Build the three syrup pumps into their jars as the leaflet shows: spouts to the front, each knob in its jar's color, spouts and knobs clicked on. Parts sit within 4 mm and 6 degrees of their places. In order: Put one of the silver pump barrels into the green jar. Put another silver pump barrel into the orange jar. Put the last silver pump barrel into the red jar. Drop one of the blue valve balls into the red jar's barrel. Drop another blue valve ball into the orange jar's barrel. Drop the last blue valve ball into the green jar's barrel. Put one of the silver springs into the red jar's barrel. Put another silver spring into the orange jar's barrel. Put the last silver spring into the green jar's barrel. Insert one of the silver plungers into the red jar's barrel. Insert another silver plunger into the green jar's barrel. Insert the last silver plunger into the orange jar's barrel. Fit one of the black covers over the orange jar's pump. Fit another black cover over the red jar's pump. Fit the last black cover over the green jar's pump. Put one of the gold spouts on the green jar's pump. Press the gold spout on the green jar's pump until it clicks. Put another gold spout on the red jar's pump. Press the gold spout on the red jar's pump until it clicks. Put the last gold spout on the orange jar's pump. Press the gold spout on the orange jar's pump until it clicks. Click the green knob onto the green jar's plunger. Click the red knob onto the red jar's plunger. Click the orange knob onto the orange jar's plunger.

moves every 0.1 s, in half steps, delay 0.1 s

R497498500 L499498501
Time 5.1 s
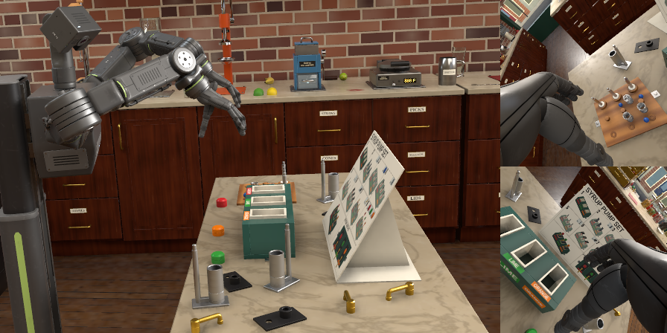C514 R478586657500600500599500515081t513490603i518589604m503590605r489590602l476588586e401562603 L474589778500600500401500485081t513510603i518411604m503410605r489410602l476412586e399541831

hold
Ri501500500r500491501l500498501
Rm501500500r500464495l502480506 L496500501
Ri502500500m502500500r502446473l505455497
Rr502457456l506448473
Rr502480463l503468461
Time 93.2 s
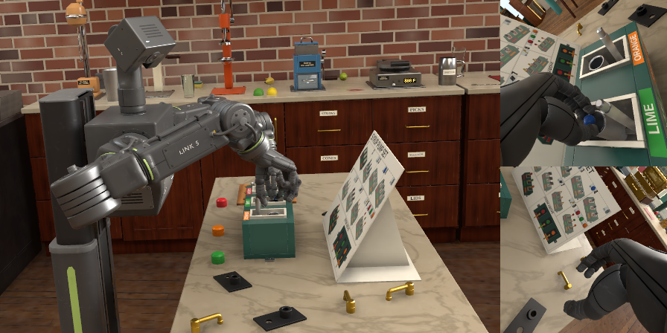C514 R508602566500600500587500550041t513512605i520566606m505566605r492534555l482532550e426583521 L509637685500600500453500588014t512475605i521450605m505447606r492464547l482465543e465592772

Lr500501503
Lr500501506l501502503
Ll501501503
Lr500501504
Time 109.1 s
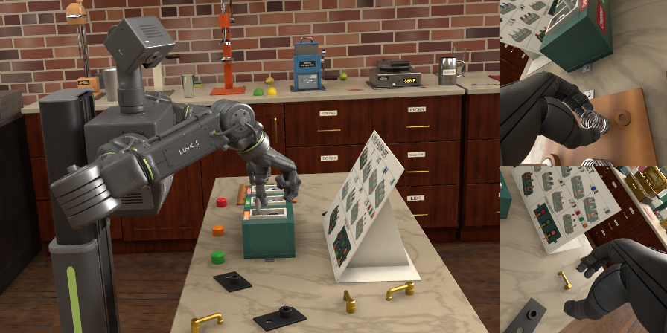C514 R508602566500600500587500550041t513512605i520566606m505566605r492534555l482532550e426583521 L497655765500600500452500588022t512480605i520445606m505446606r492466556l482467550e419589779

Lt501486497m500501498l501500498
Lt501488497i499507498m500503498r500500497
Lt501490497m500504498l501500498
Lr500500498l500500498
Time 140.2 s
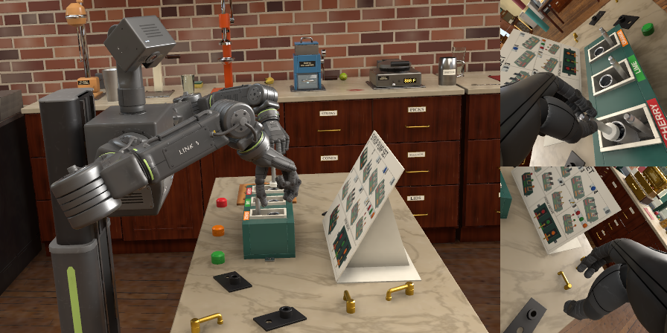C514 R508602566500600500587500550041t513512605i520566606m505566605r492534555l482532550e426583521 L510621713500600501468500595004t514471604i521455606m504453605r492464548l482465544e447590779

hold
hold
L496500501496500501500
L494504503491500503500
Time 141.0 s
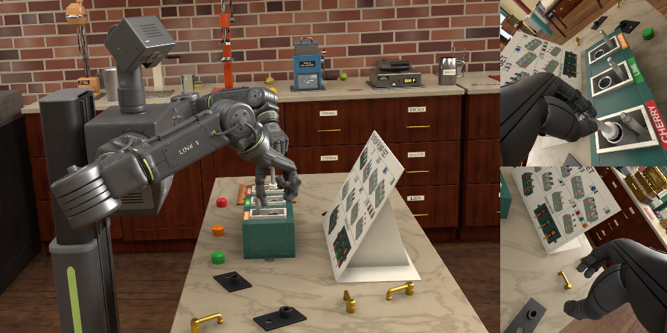C514 R508602566500600500587500550041t513512605i520566606m505566605r492534555l482532550e426583521 L510623713499600495468504595004t513470605i521455606m504453605r492464549l482465544e445590779

L497514500t499494498
L497514500
L497514500
L497514500
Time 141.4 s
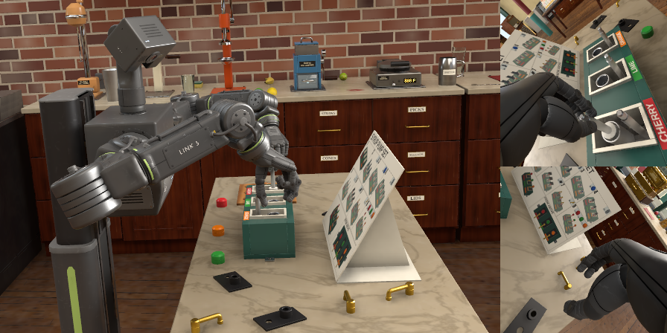C514 R508602566500600500587500550041t513512605i520566606m505566605r492534555l482532550e426583521 L509625713499600495468504595004t512470605i521455606m504453605r492464549l482465544e444590779

L497512500
L497510500
hold
hold
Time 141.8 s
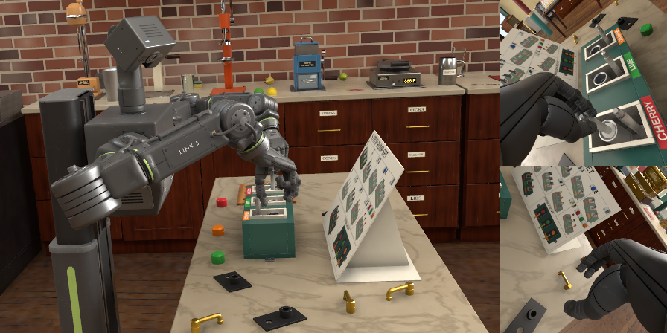C514 R508602566500600500587500550041t513512605i520566606m505566605r492534555l482532550e426583521 L509627713499600495468504595004t512470605i521455606m504453605r492464549l482465544e444590779

hold
Lt500495498
Lt500498499i499501499m500501499
L499498501t500501500i500499500m500499500
Lt500501500
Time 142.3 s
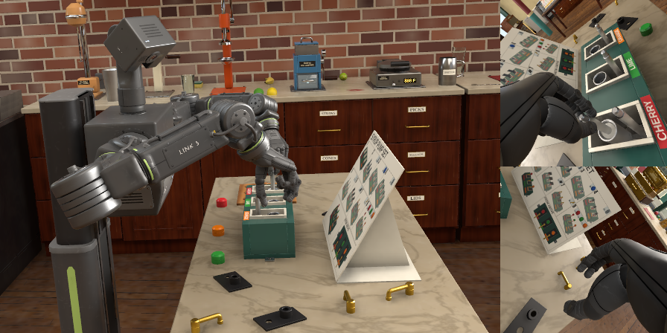C514 R508602566500600500587500550041t513512605i520566606m505566605r492534555l482532550e426583521 L509628713499600495468504595005t512471604i521455606m504452605r492464549l482465544e444590779

Lt500502500i500498500m500498500
Lt500502500i500497500m500497500
Lt500504500i500495500m500495500
Lt500508500i500489500m500492500r500501502l500502502
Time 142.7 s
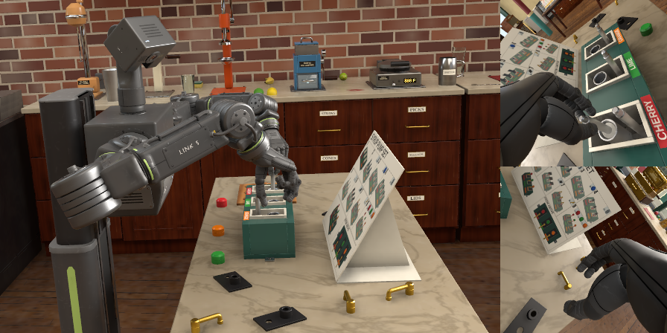C514 R508602566500600500587500550041t513512605i520566606m505566605r492534555l482532550e426583521 L509627713499600495468504595011t512474604i521452606m504449605r492464549l482465544e444590779

Lt500505500r500501504l500501503
Li499494500m501496500r500500503l500500503
Lr499500503l500500503
Lr500501503l501501503
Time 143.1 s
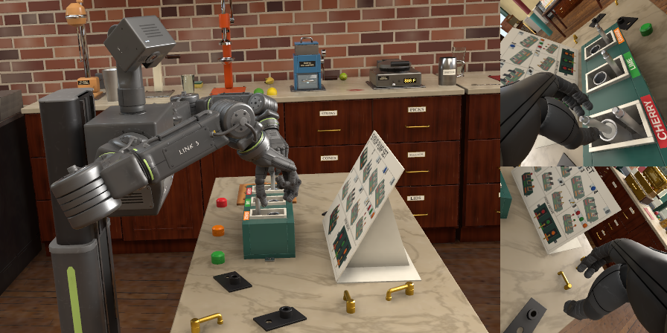C514 R508602566500600500587500550041t513512605i520566606m505566605r492534555l482532550e426583521 L509627713499600495468504595024t512479604i520443606m505442605r492465553l482466548e444590779

Lr500500502l500500501
Lr500500501l500500501
Lr500500501l500500501
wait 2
L499478499
L499458504
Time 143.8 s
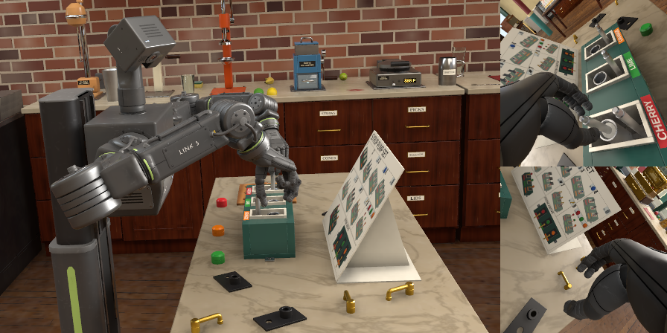C514 R508602566500600500587500550041t513512605i520566606m505566605r492534555l482532550e426583521 L509627713499600495468504595024t512479604i520443606m505442605r492466556l482467550e444590779

L504446530500494500500
L507450562500486500500
L514474595500478500500
L516500618501474499500
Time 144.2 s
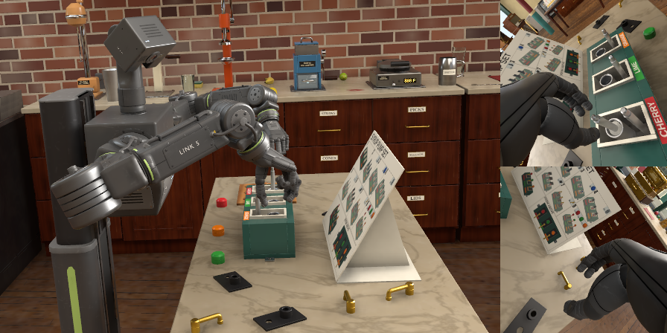C514 R508603566500600501587500550041t513512605i520566606m505566605r492534555l482532550e426583521 L510620717499600495465504594024t512479604i520443606m505442605r492466556l482467550e442589780

L519520632503470500500
L519528635504470499500
L520532636506470500500e469494502
L519532635506470500500
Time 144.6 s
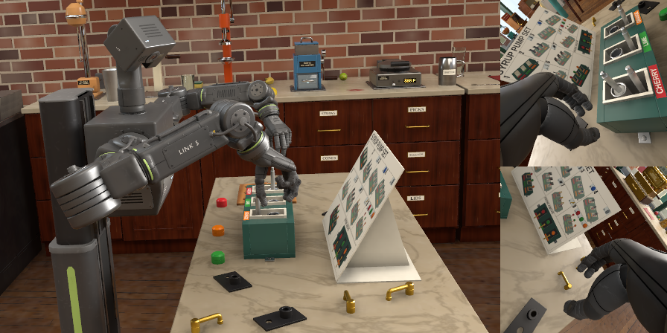C514 R508602566500600500587500550041t513512605i520566606m505566605r492534555l482532550e426583521 L514622737500600496451504587024t512479604i520443606m505442605r492466556l482467550e434585780

L520532636504468501500
L519532635504468501500
L519532632506470500500
L516528623506472500500
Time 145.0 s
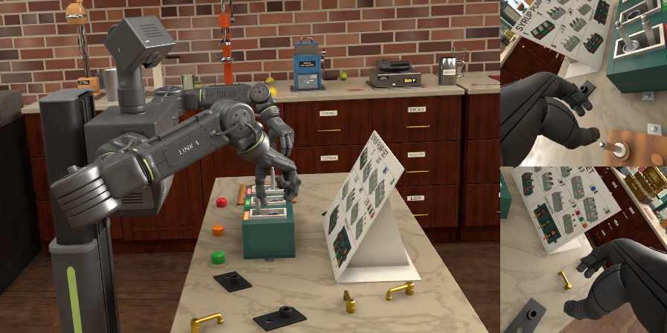C514 R508602566500600501587500550041t513512605i520566606m505566605r492534555l482532550e426583521 L517627760500600497436502577024t512479604i520443606m505442605r492466556l482467550e431584780

L514524601504478499500
L510518574503484500500
L505510543503490500500
L502504520
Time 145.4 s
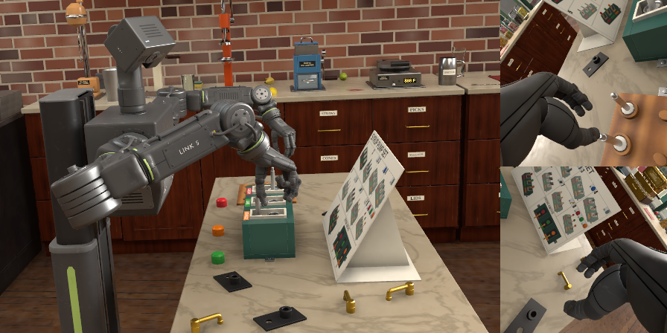C514 R508602566500600500587500550041t513512605i520566606m505566605r492534555l482532550e426583521 L520631778500600498427501568024t512479604i520443606m505442605r492466556l482467550e433585780

hold
hold
hold
hold
hold
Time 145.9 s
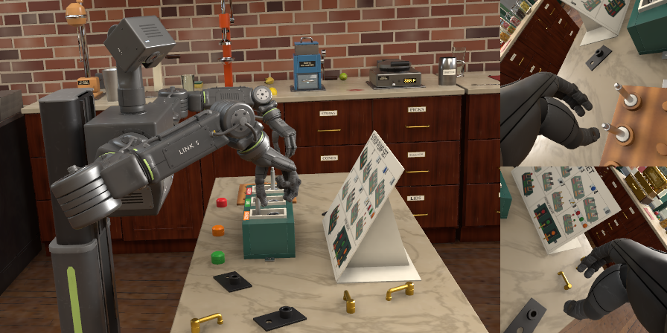C514 R508602566500600500587500550041t513512605i520566606m505566605r492534555l482532550e426583521 L521632780500600500425500566024t512479604i520443606m505442605r492466556l482467550e433586780

hold
L499498496
hold
L499498499
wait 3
L499514499
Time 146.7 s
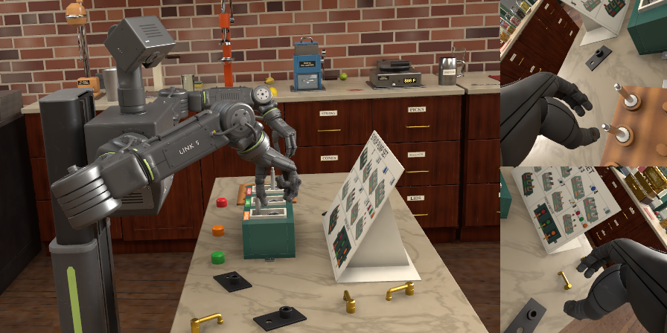C514 R508602566500600500587500550041t513512605i520566606m505566605r492534555l482532550e426583521 L521632780500600500425500566024t512479604i520443606m505442605r492466556l482467550e433586780

L499532499
L497552500
L497560500
L497558500
